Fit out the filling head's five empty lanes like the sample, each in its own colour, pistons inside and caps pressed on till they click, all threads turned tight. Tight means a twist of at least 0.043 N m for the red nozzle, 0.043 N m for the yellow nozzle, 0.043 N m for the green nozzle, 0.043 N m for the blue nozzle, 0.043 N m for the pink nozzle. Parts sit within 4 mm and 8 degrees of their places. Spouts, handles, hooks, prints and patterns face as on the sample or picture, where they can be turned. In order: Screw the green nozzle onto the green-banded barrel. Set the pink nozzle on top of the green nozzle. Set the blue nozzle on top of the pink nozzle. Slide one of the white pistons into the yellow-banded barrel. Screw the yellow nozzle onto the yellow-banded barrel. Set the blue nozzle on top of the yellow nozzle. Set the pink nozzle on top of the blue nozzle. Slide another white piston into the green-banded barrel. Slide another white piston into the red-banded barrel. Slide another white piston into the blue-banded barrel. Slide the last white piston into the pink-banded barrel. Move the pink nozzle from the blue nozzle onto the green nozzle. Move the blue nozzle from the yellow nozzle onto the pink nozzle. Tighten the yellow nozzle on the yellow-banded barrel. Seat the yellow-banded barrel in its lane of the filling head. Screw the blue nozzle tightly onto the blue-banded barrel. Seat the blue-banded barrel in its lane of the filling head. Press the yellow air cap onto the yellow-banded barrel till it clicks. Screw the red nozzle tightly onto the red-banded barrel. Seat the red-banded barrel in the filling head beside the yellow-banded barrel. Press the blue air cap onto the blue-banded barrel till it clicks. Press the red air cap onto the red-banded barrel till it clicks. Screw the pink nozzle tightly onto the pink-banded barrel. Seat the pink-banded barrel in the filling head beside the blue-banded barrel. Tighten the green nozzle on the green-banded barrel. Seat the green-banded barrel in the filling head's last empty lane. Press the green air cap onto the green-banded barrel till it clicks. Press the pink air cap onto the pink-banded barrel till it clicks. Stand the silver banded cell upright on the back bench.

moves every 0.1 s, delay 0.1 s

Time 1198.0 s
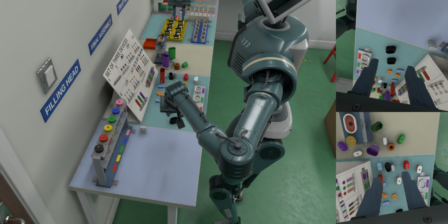C543 R514670608500600500600500500032e588624621 L506696456502589546400500505043e541645364

L500500500500500499500
hold
hold
hold
hold
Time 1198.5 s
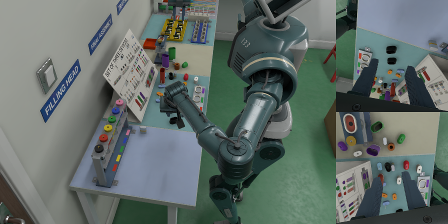C543 R514670608500600500600500500032e588624621 L506696456503589546400500505043e541645364

hold
hold
hold
hold
hold
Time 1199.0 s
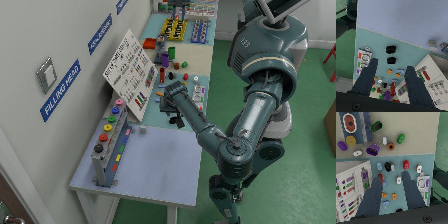C543 R514670608500600500600500500032e588624621 L506696456503589546400500505043e541645364

done
